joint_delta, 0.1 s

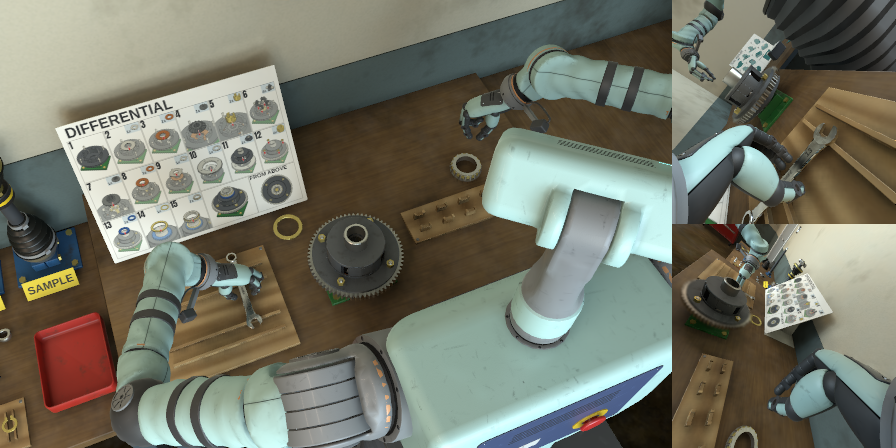R joints 52 72 -56 106 105 -55 0, 473 -229 203, 0 0 -100, 58 82 0, 0, tips 12 30 105, 13 48 106, 5 37 63. L joints 26 54 -39 81 122 -76 -65, 412 276 25, 3 -6 -100, 3 100 -6, 26, tips 12 -20 105, 17 -58 105, 4 -58 105. Torso joints 328. Base. Camera -173 298 1180, 49 -18 -85, -37 -93 -1

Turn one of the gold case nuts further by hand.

R503493498498501497497500t500501500i500500500m500500500 L500500500500500500500499t500500500i500500500m500500500 B500500500
